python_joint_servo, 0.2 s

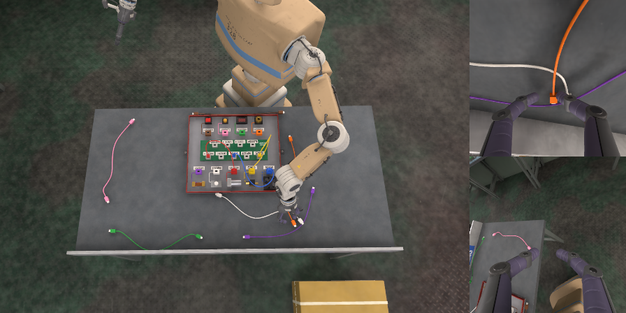R joints 141 57 -119 121 -70 -3 -77, 465 -349 282, 59 2 -80, -53 -74 -41, 27, tips 0 -22 146, 0 22 147. L joints 99 66 -123 78 -64 -13 88, 382 625 23, 10 35 -93, -96 28 0, 28, tips 0 22 146, 0 -22 146. Torso joints 477. Base. Camera 703 664 1437, -22 -26 -94, -76 65 0
right.servo_j([2.457, 0.999, -2.068, 2.113, -1.222, -0.045, -1.337])
right.gripper.move(0.027)
right.move_thumb(0.000, -0.022, 0.146)
right.move_index(0.000, 0.022, 0.147)
left.servo_j([1.729, 1.146, -2.147, 1.368, -1.116, -0.231, 1.527])
left.gripper.move(0.028)
left.move_thumb(0.000, 0.022, 0.146)
left.move_index(0.000, -0.022, 0.146)
torso.move(0.477)
base.move(0.000, 0.000, 0.000)

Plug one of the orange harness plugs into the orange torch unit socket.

right.move_thumb(0.000, -0.023, 0.146)
left.servo_j([1.708, 1.153, -2.149, 1.366, -1.091, -0.235, 1.521])
